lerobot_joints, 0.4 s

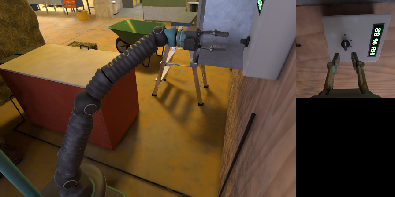R joints 40 22 44 -72 54 -30, 466 -567 1180, 1 -100 1, 0 1 100, 34. Torso joints 152. Camera -204 -577 1420, 72 34 -61, 39 -92 -5
{"j1.pos": 39.6, "j2.pos": 21.8, "j3.pos": 44.1, "j4.pos": -71.6, "j5.pos": 54.0, "j6.pos": -30.1, "grip.pos": 36, "t1.pos": 152.4}

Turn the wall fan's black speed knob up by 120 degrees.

{"j1.pos": 42.8, "j2.pos": 30.0, "j3.pos": 31.7, "j4.pos": -67.9, "j5.pos": 50.2, "j6.pos": -35.2, "grip.pos": 29, "t1.pos": 152.4}
